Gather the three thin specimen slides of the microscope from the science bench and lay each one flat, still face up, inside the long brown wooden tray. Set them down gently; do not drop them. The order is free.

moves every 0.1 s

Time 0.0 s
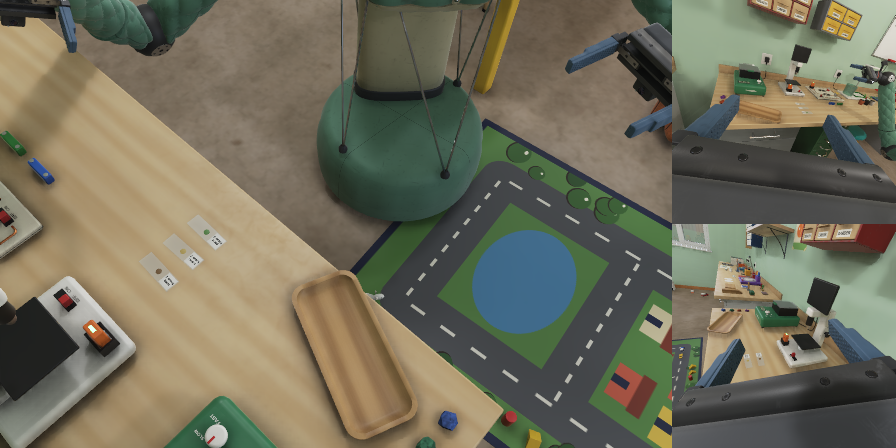C559 R395641403539507408417459461110e394737524 L585641380411507455455497589110e703722468

R501500500 L501501500
L501501500
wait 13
Re505501502 Le497497498
hold
Re508499504 Le497494501
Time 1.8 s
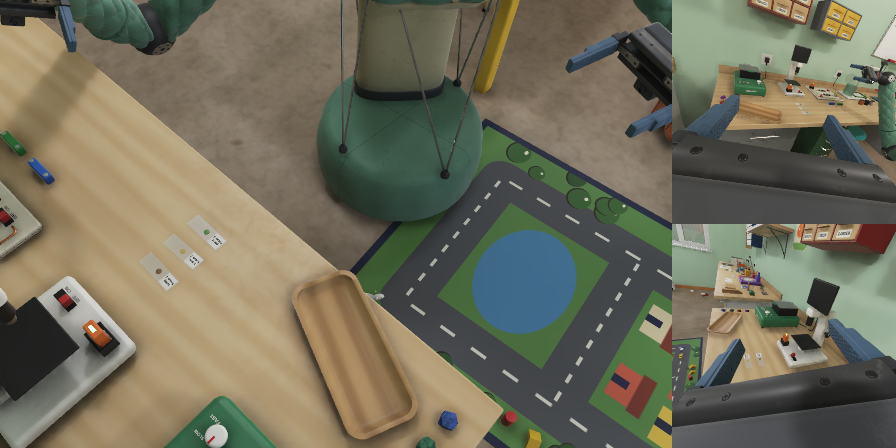C559 R395641403539507408417459461110e394737525 L585640380411507455455497589110e703721468

R501501500e510499505 Le497494502
Re511497506 L501501500e497492504
Re511497506 Le497492504
Re512496507 Le497491505
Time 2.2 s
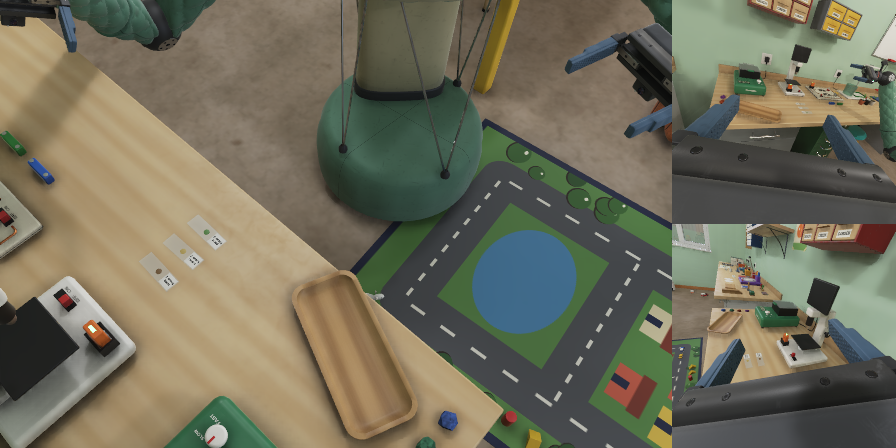C559 R395641403539507408417459461110e398735526 L585641380411507455455497589110e703719472

Re513495507 Le497490506
Re514494508 Le497489507
Re515493508 Le497488508
Re515492508 Le497487508
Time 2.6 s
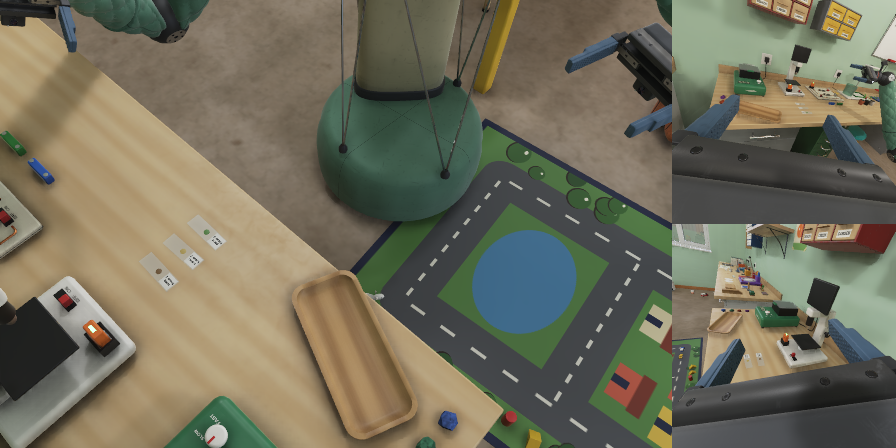C559 R395641403539507408417459461110e402732529 L585640380411507455455497589110e703715476

R501501499e515492508 Le496488508
Re515491508 Le496487508
Re515490508 Le496487508
Re515490508 Le496486508
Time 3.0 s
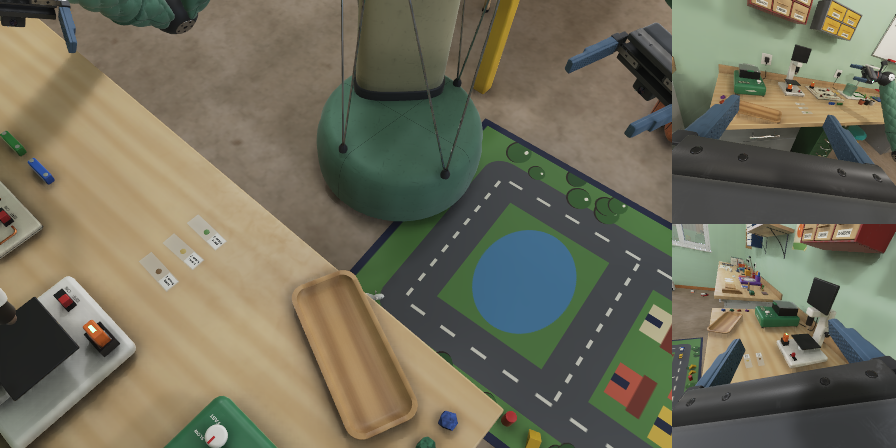C559 R395641403539507408417459461110e408728532 L585641380411507455455497589110e703710482

Re514490508 Le496487507
Re514489508 Le496487507
Re514488508 Le496487507
Re514488507 Le496486507
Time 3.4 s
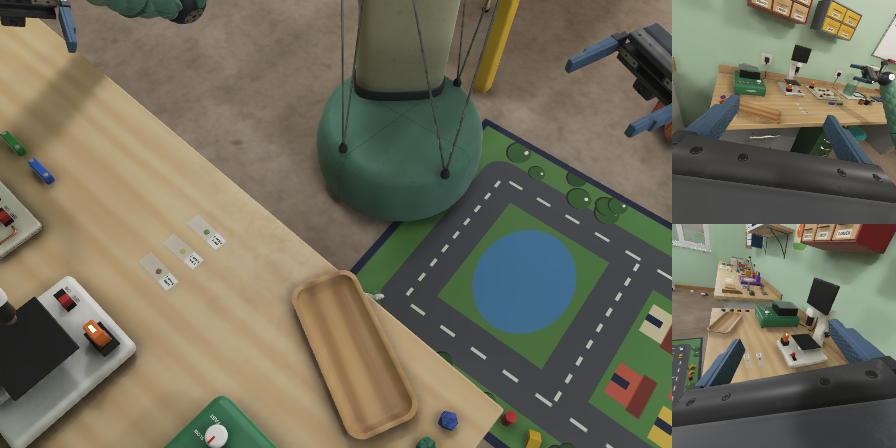C559 R395641403539507408417459461110e413723535 L585641380411507455455497589110e702704487

Re514488507 Le495486507
Re513487507 Le495486507
R501500499e513487507 Le495486507
Re512488506 Le495488505
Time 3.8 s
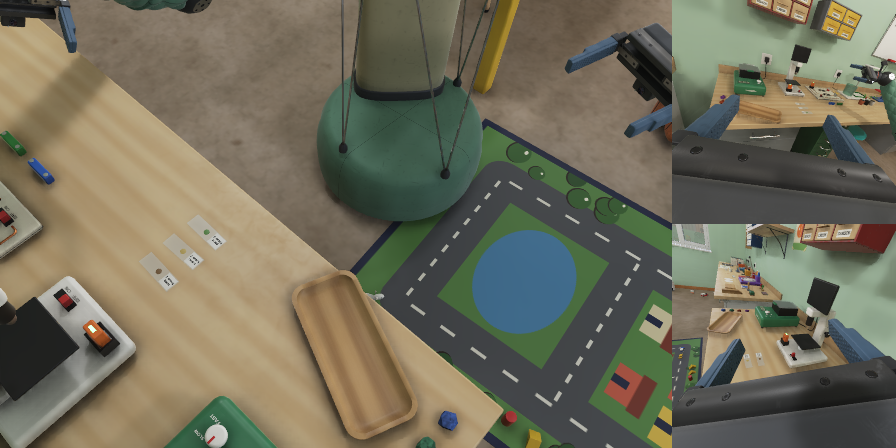C559 R395641403539507408417459462110e419718538 L585641380411507455455497589110e701699492

R502499499e510490504 Le495489503
Re508492503 L501501499e496492502
Re506493503 Le496493500
hold
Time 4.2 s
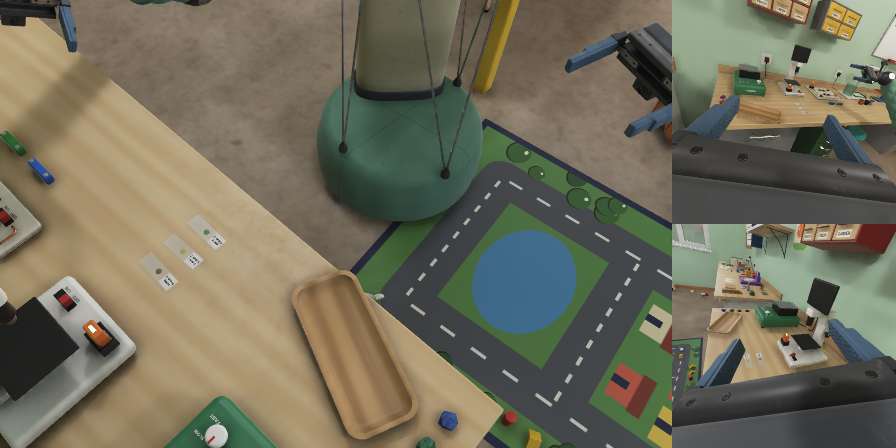C559 R395641403539507408417459461110e422714540 L585640380411507455455497589110e700695495

Re503496501 Le497495498
L502500498
hold
hold
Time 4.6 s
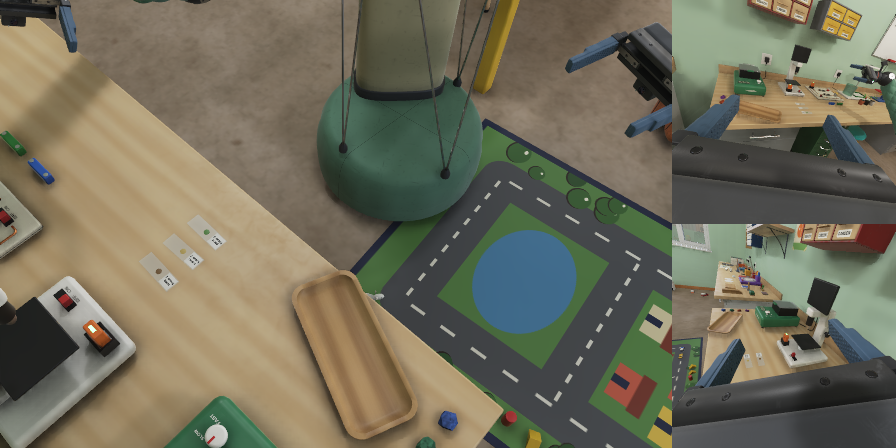C559 R395641403539507408417459461110e423713540 L585640380411507455455497589110e700694495

L501501499
hold
hold
R502501498501500500460
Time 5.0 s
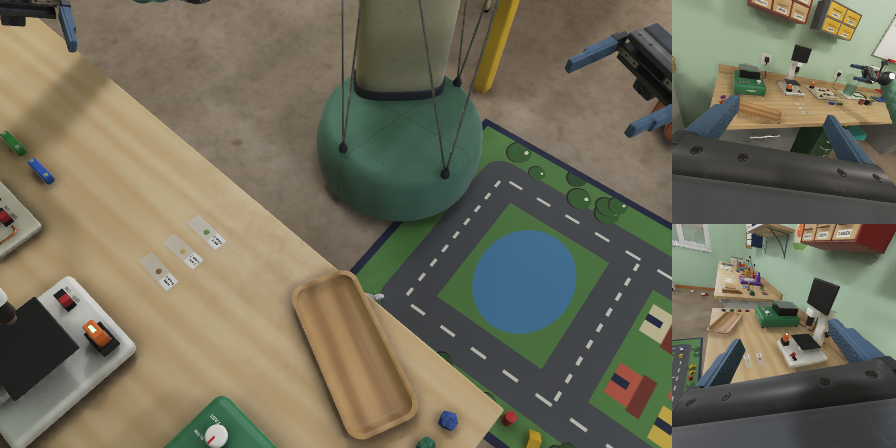C559 R395641403539507408417459461110e423713540 L585640380411507455455497589110e700694495

R508508492506499502460
R516516484512498504460
R524524476516498505460
R530531471517498505463
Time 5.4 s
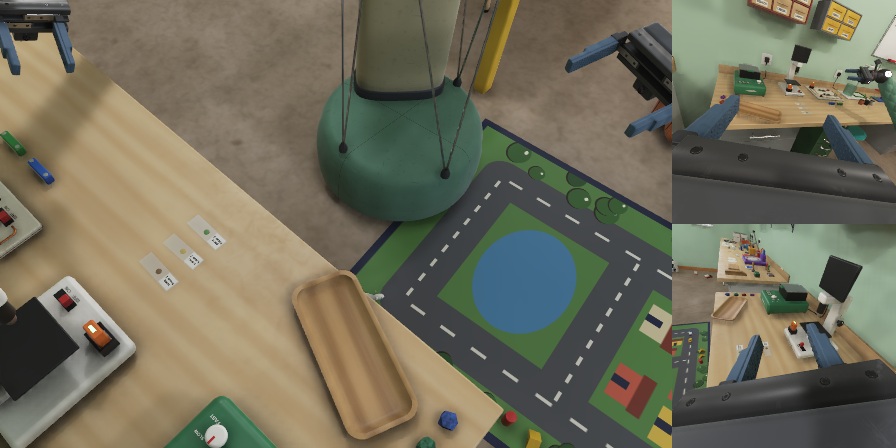C559 R402649396541524412420462453048e416708540 L585640380411507455455497589110e700694495

R534535468517498505500 L502501499
R533535468517498505500
R533536468517498505500
R533536469518497505500
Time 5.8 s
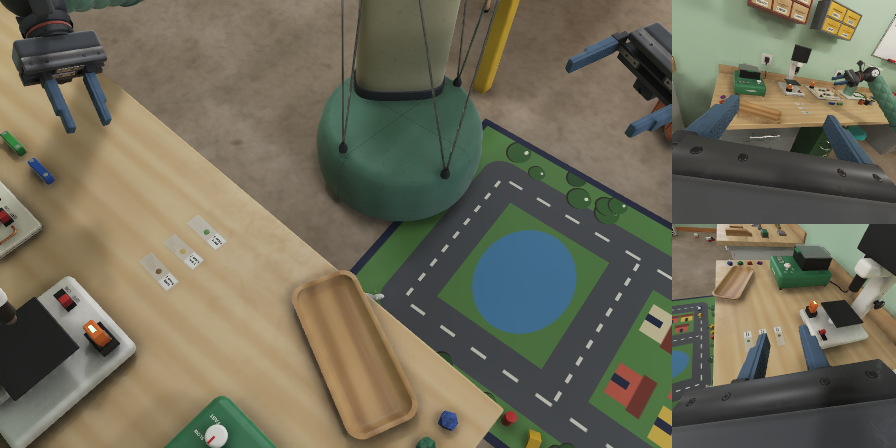C559 R414661385541544420424468444039e407702534 L585640380411507455455497589110e700694495

R532536470517497505500
R530535471517498505500
R530537472517498505500
R530538473517498505500
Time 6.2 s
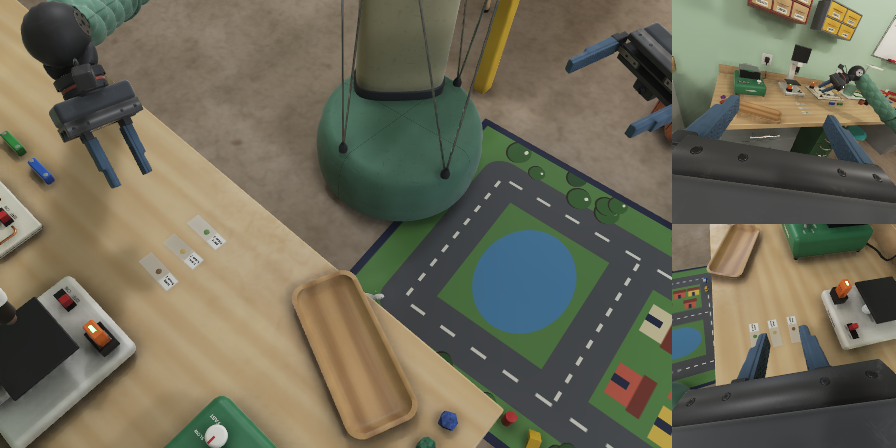C559 R427677373540565435428478434039e401695521 L585640380411507455455497589110e700694495

R529540474517498505500
R527540476517498505500
R523539480517497505500
R519537485517497505500
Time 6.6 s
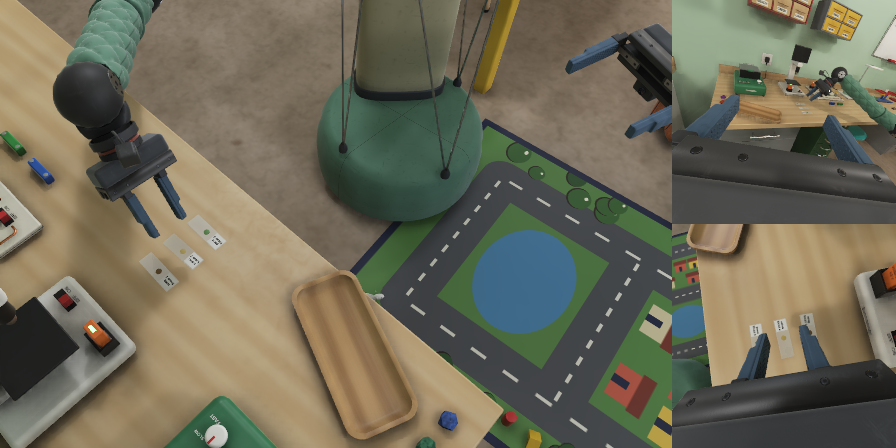C559 R438696362536583457432492427039e402692504 L585641380411507455455497589110e700694495

R512532492515498505500
R506524497512498504500
R502513500508499502500
L501500501
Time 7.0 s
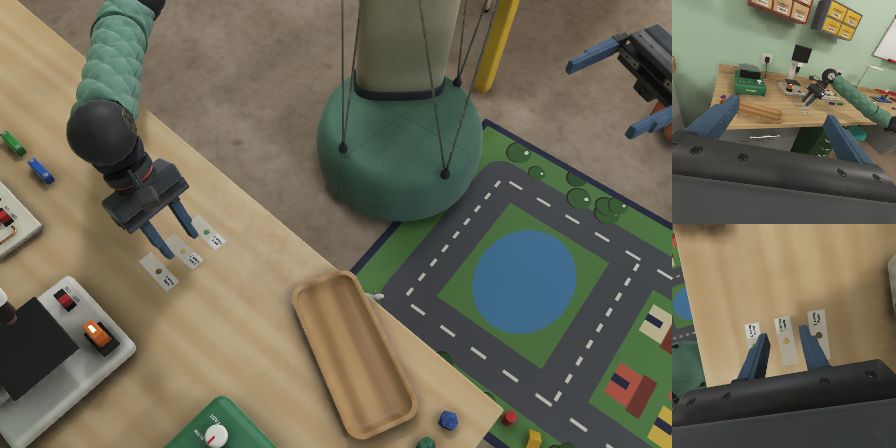C559 R440704361533590471433500425039e404690495 L585641380411507455455497589110e701694495

hold
hold
hold
R502499500
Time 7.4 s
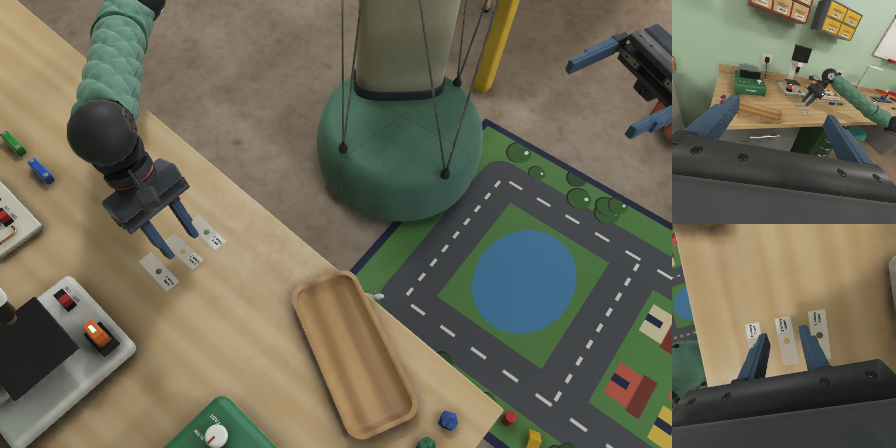C559 R440704361533590471433500425039e404690495 L585641380411507455455497589110e701694495

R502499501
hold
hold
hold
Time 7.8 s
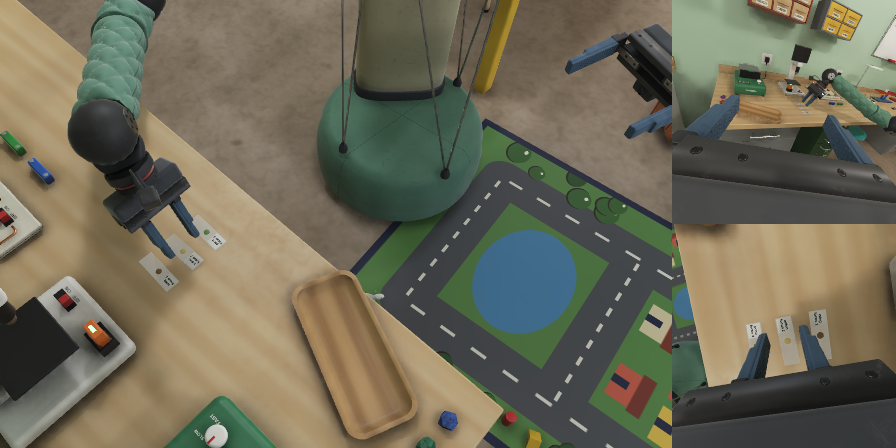C559 R441704361533590471433500425039e404690495 L585641380411507455455497589110e700694495

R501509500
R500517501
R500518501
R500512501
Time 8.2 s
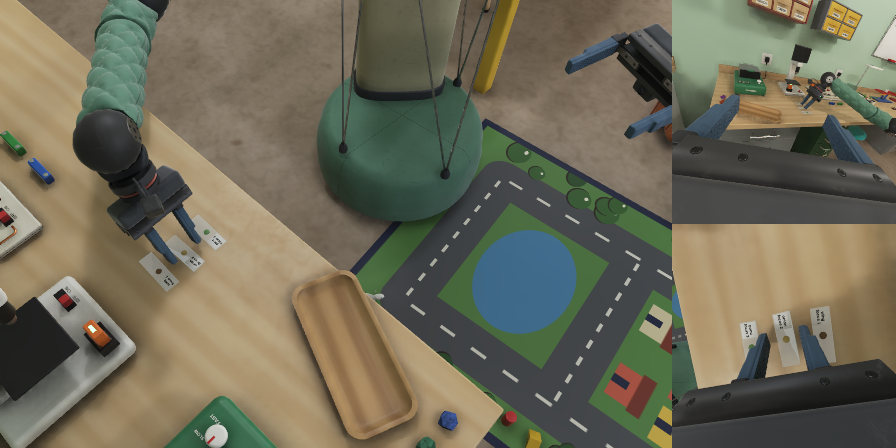C559 R440710361533590471433500425039e405691496 L585641380411507455455497589110e700694495

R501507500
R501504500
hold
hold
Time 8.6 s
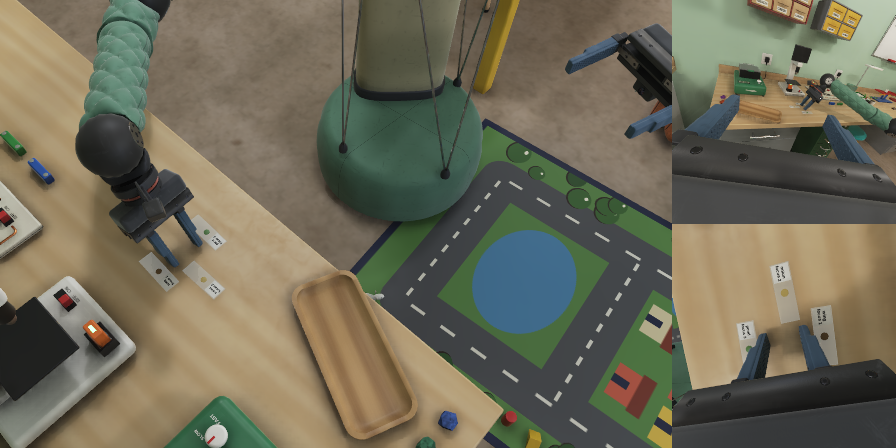C559 R441711361533590471433500425039e405692497 L585641380411507455455497589110e700694495

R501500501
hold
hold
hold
